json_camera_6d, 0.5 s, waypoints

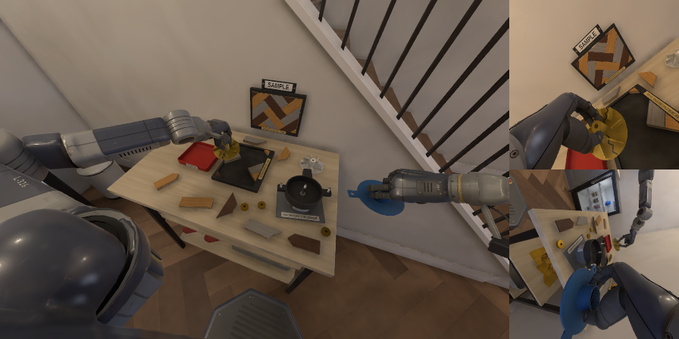R 369 67 482, 8 14 99, -99 -9 9, 45, tips 15 15 125, 24 74 125, 7 75 125, -10 43 56, -22 42 51. L -113 -98 646, 7 46 88, -35 84 -41, 14, tips 15 -31 124, 24 -61 126, 5 -60 125, -10 -42 56, -22 -41 51. Base. Head 20 47. Camera 556, 0 -68 -73
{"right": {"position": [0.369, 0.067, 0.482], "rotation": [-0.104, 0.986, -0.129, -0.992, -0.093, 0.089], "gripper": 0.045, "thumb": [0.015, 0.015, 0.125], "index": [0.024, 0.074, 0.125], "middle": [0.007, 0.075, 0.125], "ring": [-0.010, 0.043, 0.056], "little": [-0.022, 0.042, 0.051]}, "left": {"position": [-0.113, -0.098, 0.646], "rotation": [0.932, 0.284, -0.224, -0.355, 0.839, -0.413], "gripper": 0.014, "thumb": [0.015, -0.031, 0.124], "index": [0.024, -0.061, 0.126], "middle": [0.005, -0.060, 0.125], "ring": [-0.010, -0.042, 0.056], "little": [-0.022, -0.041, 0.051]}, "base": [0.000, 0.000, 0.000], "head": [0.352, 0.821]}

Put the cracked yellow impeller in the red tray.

{"right": {"position": [0.369, 0.066, 0.482], "rotation": [-0.104, 0.986, -0.129, -0.992, -0.093, 0.089], "gripper": 0.030, "thumb": [0.018, 0.039, 0.120], "index": [0.023, 0.063, 0.123], "middle": [0.007, 0.064, 0.122], "ring": [-0.010, 0.043, 0.056], "little": [-0.021, 0.041, 0.051]}, "left": {"position": [-0.225, -0.124, 0.722], "rotation": [0.974, 0.166, -0.156, -0.228, 0.726, -0.648], "gripper": 0.000, "thumb": [0.017, -0.050, 0.117], "index": [0.021, -0.049, 0.121], "middle": [0.005, -0.051, 0.121], "ring": [-0.011, -0.043, 0.056], "little": [-0.022, -0.042, 0.051]}, "base": [0.000, 0.000, 0.000], "head": [0.350, 0.821]}
